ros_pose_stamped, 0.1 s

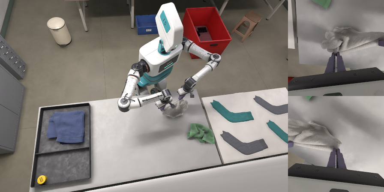R 355 -207 112, 4 3 -100, -11 -99 -3, 4. L 378 -10 113, -1 -4 -100, -24 -97 4, 8. Base. Camera 637 -738 1429, -32 33 -89, 62 78 7
right_pose: {position: {x: 0.3545, y: -0.2071, z: 0.1121}, orientation: {x: -0.998, y: 0.053, z: -0.018, w: 0.015}}
right_gripper: {position: 0.0044}
left_pose: {position: {x: 0.3783, y: -0.0104, z: 0.1125}, orientation: {x: 0.992, y: -0.121, z: -0.004, w: 0.019}}
left_gripper: {position: 0.0075}
base: {forward: 0.0000, left: 0.0000, turn_left: 0.000}

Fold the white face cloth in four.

right_pose: {position: {x: 0.3608, y: -0.2014, z: 0.1406}, orientation: {x: -0.998, y: 0.055, z: -0.006, w: 0.026}}
right_gripper: {position: 0.0000}
left_pose: {position: {x: 0.3824, y: -0.0039, z: 0.1406}, orientation: {x: 0.994, y: -0.101, z: -0.007, w: 0.029}}
left_gripper: {position: 0.0071}
